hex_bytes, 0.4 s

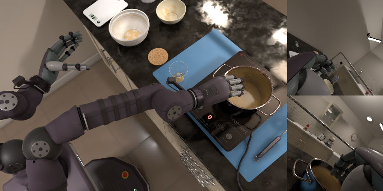R 185 706 314, 53 82 20, 76 -57 30, 47, tips 15 9 140, 21 71 141, 4 72 141, -12 72 136, -27 75 121. L -274 531 402, 94 4 34, 34 2 -94, 114, tips 15 24 137, 21 -109 141, 4 -109 141, -13 -110 136, -28 -111 118. Camera 895, -13 91 40, 99 14 0

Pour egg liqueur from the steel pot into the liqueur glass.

7F66D49C6800800800B3E7FA83F80180079F8008017AD8008007AD8008007AE800800800800800800800000800800800800800800800800800800800800800800800
